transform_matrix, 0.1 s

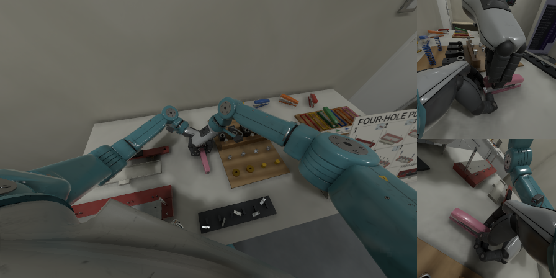R 431 145 37, 0 0 -100, -55 84 0, 4, tips 15 33 124, 16 60 125, 7 45 62. L 436 148 -2, -58 -41 -71, -57 82 0, 10, tips 17 -27 107, 18 -61 108, 6 -43 74. Base. Camera 154 24 533, 56 20 -80, 33 -94 0
right matrix: -0.838 -0.545 -0.001 0.431 -0.545 0.838 -0.004 0.145 0.003 -0.003 -1.000 0.037; gripper: 0.004; thumb: 0.015 0.033 0.124; index: 0.016 0.060 0.125; middle: 0.007 0.045 0.062
left matrix: -0.578 -0.572 -0.582 0.436 -0.404 0.820 -0.405 0.148 0.709 0.001 -0.705 -0.002; gripper: 0.010; thumb: 0.017 -0.027 0.107; index: 0.018 -0.061 0.108; middle: 0.006 -0.043 0.074
base: 0.000 0.000 0.000

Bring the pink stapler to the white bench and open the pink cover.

right matrix: -0.838 -0.545 0.000 0.431 -0.545 0.838 -0.004 0.145 0.003 -0.003 -1.000 0.037; gripper: 0.000; thumb: 0.017 0.050 0.118; index: 0.018 0.044 0.119
left matrix: -0.577 -0.572 -0.583 0.435 -0.405 0.820 -0.404 0.148 0.710 0.003 -0.705 -0.004; gripper: 0.000; thumb: 0.018 -0.035 0.103; index: 0.019 -0.056 0.105; middle: 0.006 -0.043 0.071
